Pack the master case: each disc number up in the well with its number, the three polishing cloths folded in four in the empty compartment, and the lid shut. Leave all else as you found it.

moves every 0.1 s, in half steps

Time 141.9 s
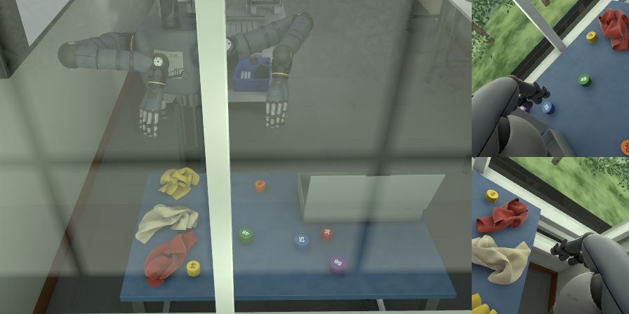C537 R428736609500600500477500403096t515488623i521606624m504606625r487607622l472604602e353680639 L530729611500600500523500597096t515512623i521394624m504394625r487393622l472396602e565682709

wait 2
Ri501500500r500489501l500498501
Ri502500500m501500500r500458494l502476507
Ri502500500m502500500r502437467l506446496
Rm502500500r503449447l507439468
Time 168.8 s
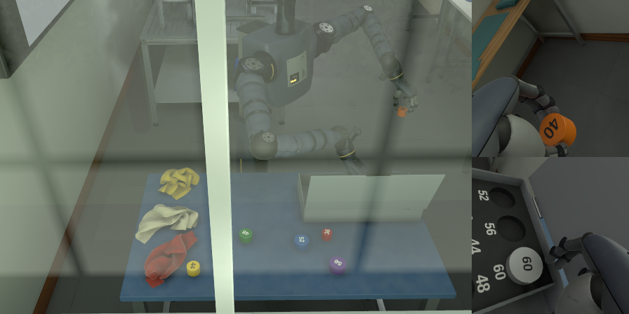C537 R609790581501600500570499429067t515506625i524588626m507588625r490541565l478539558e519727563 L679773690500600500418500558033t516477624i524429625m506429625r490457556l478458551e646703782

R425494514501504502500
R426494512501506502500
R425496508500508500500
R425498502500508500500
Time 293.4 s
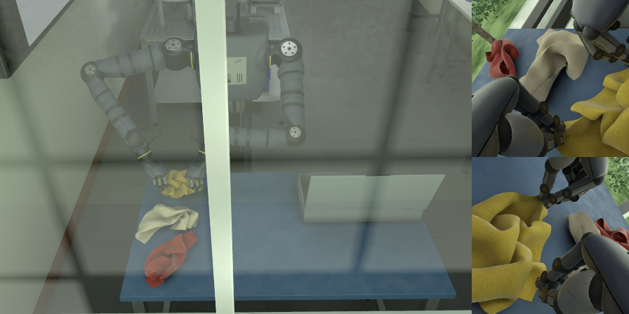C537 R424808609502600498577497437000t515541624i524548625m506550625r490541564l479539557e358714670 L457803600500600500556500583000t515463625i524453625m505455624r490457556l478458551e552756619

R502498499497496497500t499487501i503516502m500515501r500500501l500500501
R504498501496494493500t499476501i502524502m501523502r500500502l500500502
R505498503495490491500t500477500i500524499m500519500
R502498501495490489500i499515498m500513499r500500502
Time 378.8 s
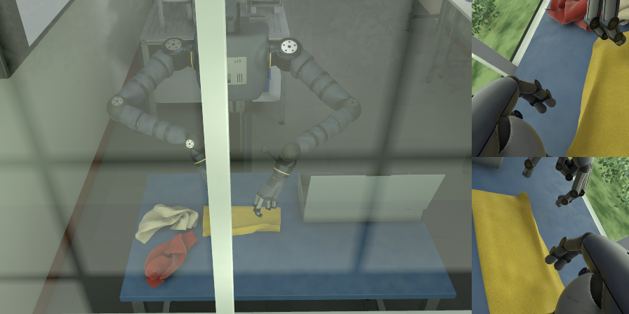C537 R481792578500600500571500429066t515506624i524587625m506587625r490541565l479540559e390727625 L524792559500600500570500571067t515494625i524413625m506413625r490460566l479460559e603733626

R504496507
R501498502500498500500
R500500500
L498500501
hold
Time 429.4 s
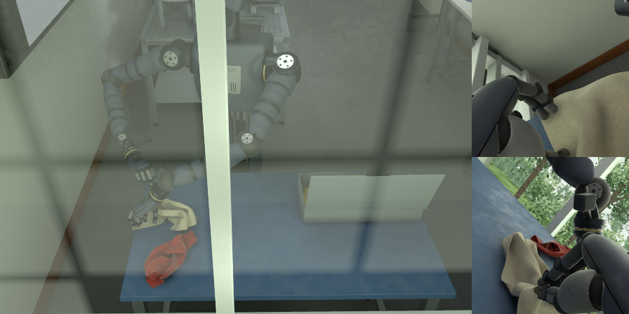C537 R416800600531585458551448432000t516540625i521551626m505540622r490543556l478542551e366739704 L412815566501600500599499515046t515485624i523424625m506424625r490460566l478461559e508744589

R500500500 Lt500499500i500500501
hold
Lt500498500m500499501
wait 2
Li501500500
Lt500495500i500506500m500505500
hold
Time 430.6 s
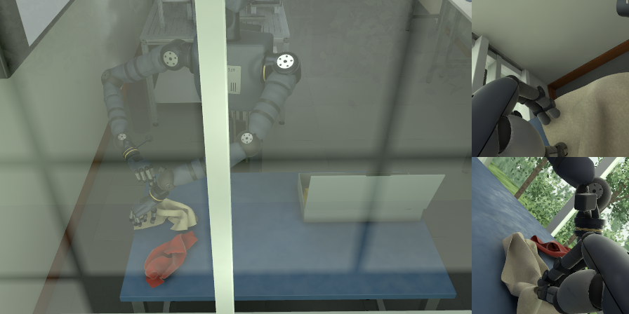C537 R416800600531585458551448432000t516540625i521551626m505540622r490543556l478542551e366739704 L412815566501600500599499515029t515476625i524432626m506433625r490460566l478461559e508744589

Lt500495500i500506500m500505500
Lt500495500i500506500m500505500
Lt500495500i500506500m500505500
Lt500495500i500506500m500505500
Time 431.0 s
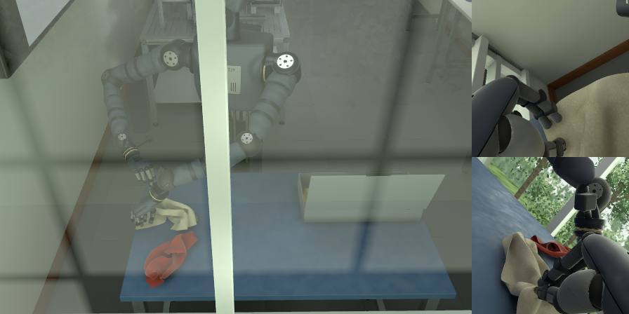C537 R416800600531585458551448432000t516540625i521551626m505540622r490543556l478542551e366739704 L412815566501600500599499515018t515471625i524439626m506438625r490460566l478461559e508744589

Lt500495500i500506500m500505500
Lt500495500i500506500m500505500
Lt500495500i500506500m500505500
Lt500495500i500506500m500505500
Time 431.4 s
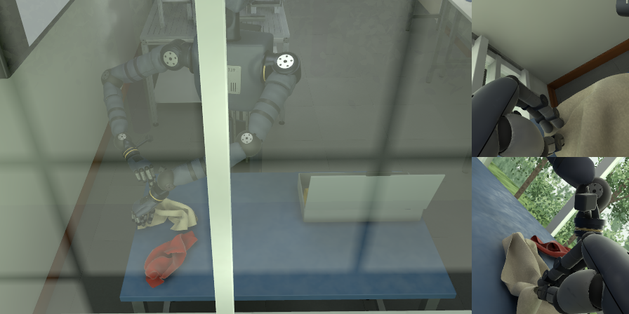C537 R416800600531585458551448432000t516540625i521551626m505540622r490543556l478542551e366739704 L412815566501600500599499515004t515465625i524447626m506445626r490460566l478461559e508744589

Lt500494500i500506499m500505500
Lt500494500i500505499m500506500
Lt500497499m500507499
Lt501492498i499504499m500504498
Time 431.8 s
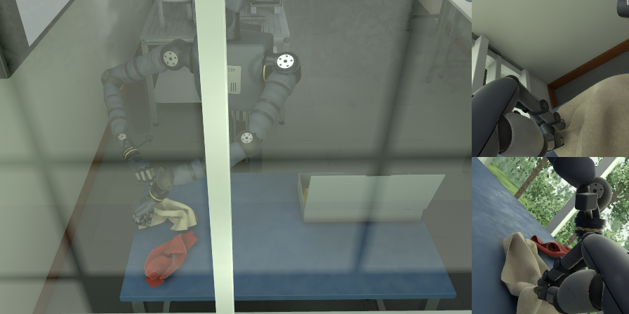C537 R416800600531585458551448432000t516540625i521551626m505540622r490543556l478542551e366739704 L412815566502600500599498515000t514465626i525450626m507448627r490460566l478461559e508743589

Lt502480494i497509497m499508495r500500498l501500499
Lt503470488i495513494m498512492r500500497l501500497
Lt505466485i494515493m498515491
Lr500500497l501500497
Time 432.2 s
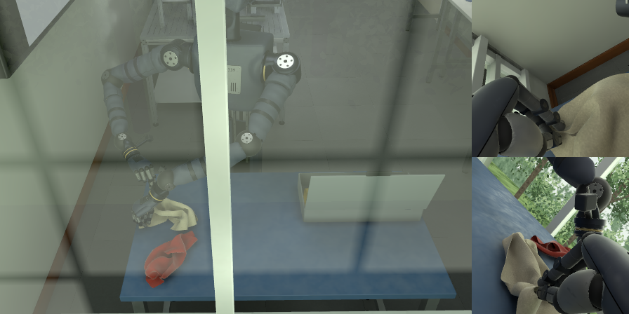C537 R416800600531585458551448432000t516540625i521551626m505540622r490543556l478542551e366739704 L412815566502600500599498515000t513462625i524451625m503448626r490460563l479461557e508744589

Lr500500497l501500497
hold
Li494511495r500500497l500500498
Ll500500498
Lr500499497l500499498
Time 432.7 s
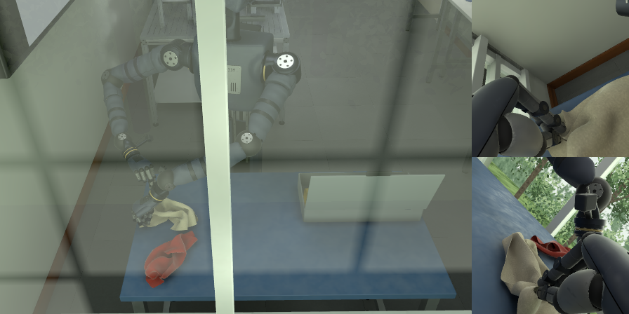C537 R416800600531585458551448432000t516540625i521551626m505540622r490543556l478542551e366739704 L412815566502600500599498515000t512461625i525454624m506448626r491460559l479461554e508743589

hold
Ll500499499
Lr499499499l500499499
hold
Lr499499499l500499499
Lr500499499
hold
Lr500499499
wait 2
L504502499
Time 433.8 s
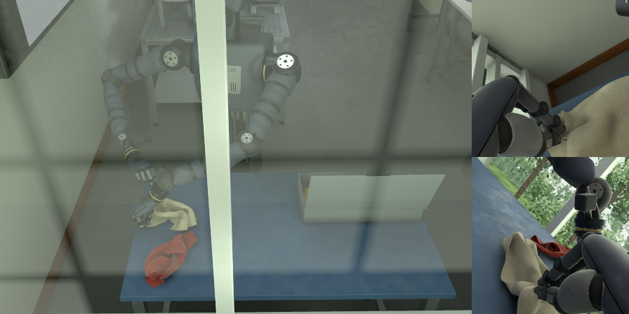C537 R416800600531585458551448432000t516540625i521551626m505540622r490543556l478542551e366739704 L412815566502600500599498515000t512461625i524454624m506448626r490457556l478459551e508743589

L504498499
L502490499501500502500
L502482499
L506478498501498502500
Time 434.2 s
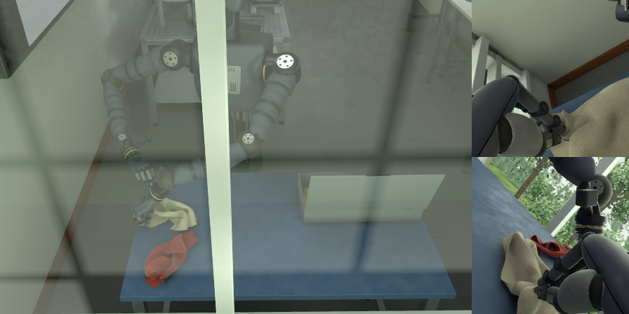C537 R416800600531585458551448432000t516540625i521551626m505540622r490543556l478542551e366739704 L412813566501600500599499515000t512461625i524454624m506448626r490457556l478459551e510743587

L511476497499494502500
L517474495501490502500e529486477
L522472491500486500500
L526470490500484500500
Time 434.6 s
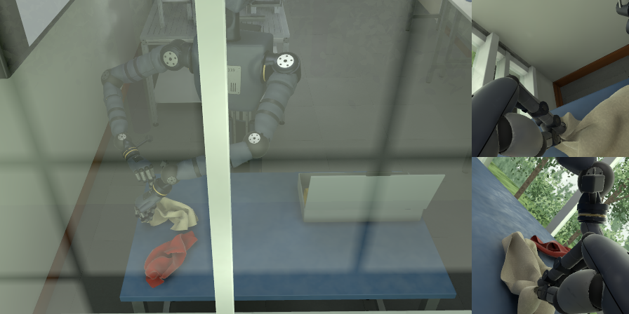C537 R416800600531585458551448432000t516540625i521551626m505540622r490543556l478542551e366739704 L416807565500600500598500522000t512461625i524454624m506448626r490457556l478459551e516740583

L529468491500482500500
L531468491500480500500
L531468491500480500500
L524476491500484500500
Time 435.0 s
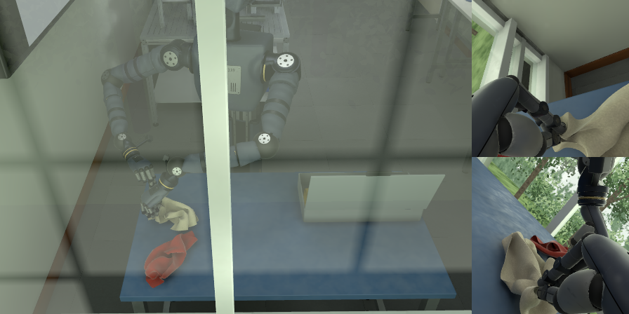C537 R416800600531585458551448432000t516540625i521551626m505540622r490543556l478542551e366739704 L422801563500600500593500535000t512460625i524454624m506448626r490457556l478459551e524739579

L519482492502488499500
L510490497
hold
hold
hold
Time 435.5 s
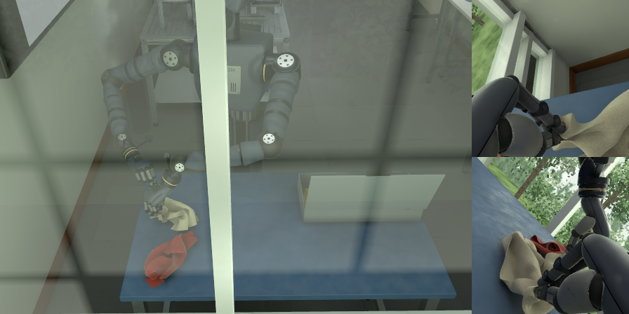C537 R416800600531585458551448432000t516540625i521551626m505540622r490543556l478542551e366739704 L424798562500600500591500540000t512460625i524454624m506448626r490457556l478459551e526738578

hold
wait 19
Re505508503
R502500499e511514507
Re514518511
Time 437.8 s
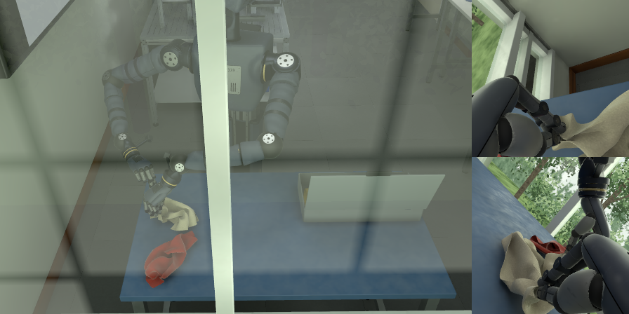C537 R416800600531585458551448432000t516540625i521551626m505540622r490543556l478542551e367740704 L424798562500600500591500540000t512460625i524454624m506448626r490457556l478459551e526738578

Re514520512
R500498500e511516509 L502498501
R500492500504502501500e498496501 L509492502498498501500
R501484498507504504500e483474491 L515484500498494501500
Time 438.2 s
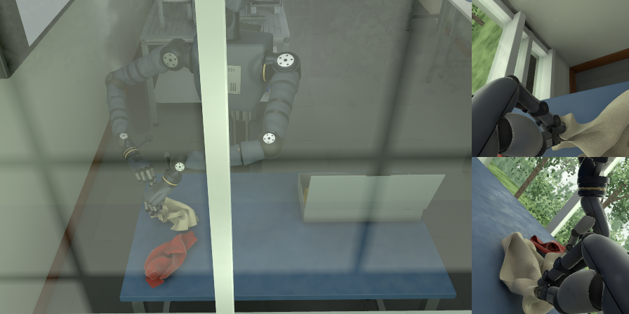C537 R416800600531586459551449431000t516540625i521551626m505540622r490543556l478542551e369742706 L425797562500600500591500541000t512460625i524454624m506448626r490457556l478459551e527738578

R501474496511508507500 L523476499500492500500
R500470494512510507500 L527470500502492499500
R500472494512508507500 L525472501500494500500
R499476498512508505500 L521476500500494500500
